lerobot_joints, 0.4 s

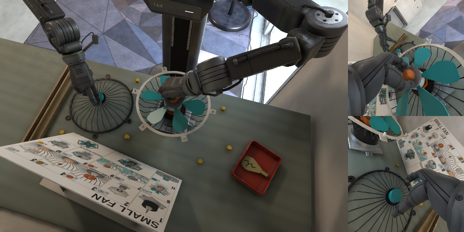R joints 112 64 -122 122 74 -41 30, 480 -193 100, 0 0 -100, 81 58 0, 81, tips 13 -11 103, 20 88 105, 6 90 105, -8 34 55, -18 33 50. L joints 105 45 -103 104 125 -58 -47, 464 84 160, 0 1 -100, 11 99 1, 27, tips 13 -20 104, 20 -59 105, 5 -60 105, -8 -35 48, -18 -35 43. Torso joints 646. Base. Camera 793 144 732, -42 -7 -90, -25 97 4
{"right_j1.pos": 112.3, "right_j2.pos": 63.9, "right_j3.pos": -121.7, "right_j4.pos": 122.3, "right_j5.pos": 73.9, "right_j6.pos": -41.1, "right_j7.pos": 29.8, "right_grip.pos": 100, "right_thumb_x.pos": 12.7, "right_thumb_y.pos": -10.5, "right_thumb_z.pos": 103.2, "right_index_x.pos": 19.9, "right_index_y.pos": 88.1, "right_index_z.pos": 104.7, "right_middle_x.pos": 5.6, "right_middle_y.pos": 89.7, "right_middle_z.pos": 105.3, "right_ring_x.pos": -8.3, "right_ring_y.pos": 33.9, "right_ring_z.pos": 55.5, "right_little_x.pos": -18.0, "right_little_y.pos": 32.9, "right_little_z.pos": 49.9, "left_j1.pos": 104.7, "left_j2.pos": 44.7, "left_j3.pos": -103.0, "left_j4.pos": 103.6, "left_j5.pos": 125.2, "left_j6.pos": -58.1, "left_j7.pos": -47.3, "left_grip.pos": 34, "left_thumb_x.pos": 12.6, "left_thumb_y.pos": -19.6, "left_thumb_z.pos": 104.5, "left_index_x.pos": 20.5, "left_index_y.pos": -58.9, "left_index_z.pos": 105.4, "left_middle_x.pos": 5.1, "left_middle_y.pos": -60.2, "left_middle_z.pos": 105.3, "left_ring_x.pos": -8.1, "left_ring_y.pos": -34.9, "left_ring_z.pos": 47.7, "left_little_x.pos": -18.4, "left_little_y.pos": -34.7, "left_little_z.pos": 42.9, "t1.pos": 645.8, "forward.pos": 0.0, "left.pos": 0.0, "turn_left.pos": 0.0}

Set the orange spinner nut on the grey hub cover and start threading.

{"right_j1.pos": 112.3, "right_j2.pos": 63.8, "right_j3.pos": -121.7, "right_j4.pos": 122.2, "right_j5.pos": 74.0, "right_j6.pos": -41.1, "right_j7.pos": 29.8, "right_grip.pos": 100, "right_thumb_x.pos": 12.7, "right_thumb_y.pos": -9.9, "right_thumb_z.pos": 103.1, "right_index_x.pos": 19.6, "right_index_y.pos": 88.7, "right_index_z.pos": 104.3, "right_middle_x.pos": 5.6, "right_middle_y.pos": 90.0, "right_middle_z.pos": 104.6, "right_ring_x.pos": -8.3, "right_ring_y.pos": 33.8, "right_ring_z.pos": 54.9, "right_little_x.pos": -17.8, "right_little_y.pos": 32.9, "right_little_z.pos": 50.0, "left_j1.pos": 121.7, "left_j2.pos": 46.0, "left_j3.pos": -120.0, "left_j4.pos": 123.9, "left_j5.pos": 80.5, "left_j6.pos": -42.4, "left_j7.pos": 41.1, "left_grip.pos": 43, "left_thumb_x.pos": 12.6, "left_thumb_y.pos": -15.6, "left_thumb_z.pos": 104.5, "left_index_x.pos": 20.5, "left_index_y.pos": -62.9, "left_index_z.pos": 105.4, "left_middle_x.pos": 5.1, "left_middle_y.pos": -63.0, "left_middle_z.pos": 105.4, "left_ring_x.pos": -8.3, "left_ring_y.pos": -35.3, "left_ring_z.pos": 47.4, "left_little_x.pos": -18.0, "left_little_y.pos": -34.3, "left_little_z.pos": 43.3, "t1.pos": 645.7, "forward.pos": -0.1, "left.pos": -0.2, "turn_left.pos": 0.0}
